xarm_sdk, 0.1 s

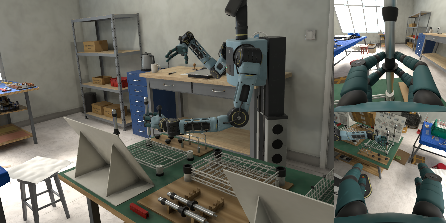R 390 -350 418, 39 74 -55, 91 -40 11, 112, tips 19 -66 131, 19 66 131, -19 66 131, -19 -66 131. L 571 79 161, 59 -81 1, -81 -59 0, 13, tips 19 14 130, 19 -15 130, -19 -15 130, -19 14 130. Base. Camera 446 1678 627, 1 -96 -26, -100 0 -7
right.set_servo_cartesian([390.4, -349.5, 417.8, 168.7, -56.1, 75.7])
right.set_gripper_position(850)
right.move_thumb(18.6, -65.9, 131.2)
right.move_index(18.6, 65.7, 131.2)
right.move_middle(-18.6, 65.7, 131.2)
right.move_ring(-18.6, -65.7, 131.2)
left.set_servo_cartesian([570.5, 79.5, 160.9, -32.4, -89.6, 158.6])
left.set_gripper_position(99)
left.move_thumb(19.0, 13.9, 129.9)
left.move_index(18.6, -15.3, 130.3)
left.move_middle(-18.6, -15.0, 130.5)
left.move_ring(-18.6, 14.2, 129.7)
base.move(0.0, 0.0, 0.0)

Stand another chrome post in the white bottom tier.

right.set_servo_cartesian([390.3, -349.3, 417.9, 168.8, -56.1, 75.7])
left.set_servo_cartesian([570.4, 78.1, 156.9, -20.7, -89.6, 146.9])
left.set_gripper_position(0)
left.move_thumb(18.9, 1.5, 125.0)
left.move_index(18.6, 4.9, 120.9)
left.move_middle(-18.6, 5.6, 121.1)
left.move_ring(-18.6, -4.4, 121.4)
base.move(-0.2, -0.1, 0.0)
